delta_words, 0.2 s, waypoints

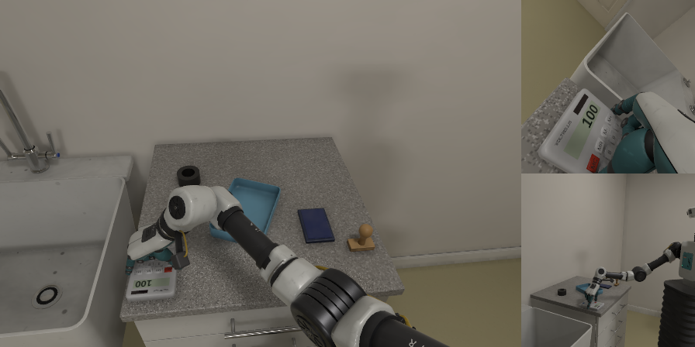R -221 660 427, 0 100 8, -99 1 -11, 68, tips 13 -9 124, 17 103 125, 6 45 63, -10 42 56, -22 42 51. Camera 675, 2 66 76, 100 -3 0

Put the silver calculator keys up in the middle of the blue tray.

R right 30 up 40 away 20 tipleft 1 close 15t500540503i501461503m500500500r499501499l501499500
